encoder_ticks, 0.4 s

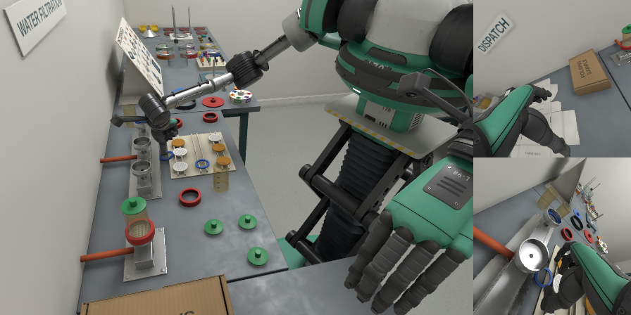R joints 34 37 -30 75 17 -115 118, 447 -425 38, -10 4 -99, -39 -92 0, 33, tips 15 14 109, 15 80 110, 7 44 74, -10 40 66, -22 39 59. L joints 102 82 -93 130 66 -69 52, 440 270 287, 1 0 -100, -100 0 -1, 96, tips 15 12 123, 21 -106 124, 4 -106 125, -13 -107 122, -28 -104 102. Torso joints 326. Camera 714 330 585, -48 -64 -60, -82 57 3
2433,2473,1701,2902,2236,736,3391,33,15,14,109,15,80,110,7,44,74,-10,40,66,-22,39,59,3204,2985,992,3528,2796,1260,2642,96,15,12,123,21,-106,124,4,-106,125,-13,-107,122,-28,-104,102,326

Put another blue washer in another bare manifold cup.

2483,2428,1676,2765,2237,753,3333,33,15,13,109,15,80,110,7,44,74,-10,40,66,-22,39,59,3204,2986,992,3528,2796,1260,2642,96,15,12,123,21,-106,124,4,-106,125,-13,-107,122,-28,-104,102,326
